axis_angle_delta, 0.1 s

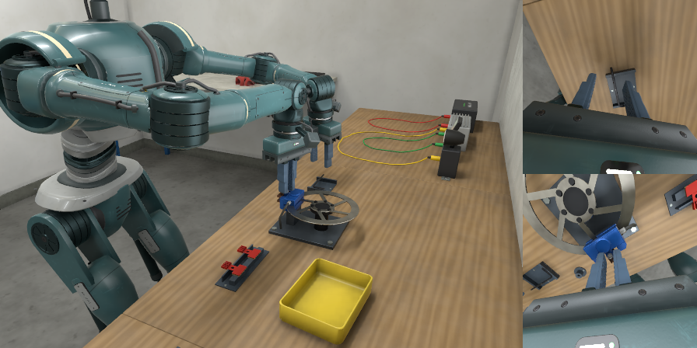R 451 22 94, 1 -1 -100, -46 -89 0, 13. L 482 280 67, 4 12 -99, 84 -55 -3, 44. Base. Camera 658 -777 476, -29 87 -39, 95 32 0

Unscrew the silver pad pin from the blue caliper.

right position: 0.0 0.0 0.0; rotation: 0.01 -0.01 -1.00 27.5
left position: 0.0 0.8 0.7; rotation: -0.03 0.12 -0.99 9.1
base: 0.0 0.0 0.0
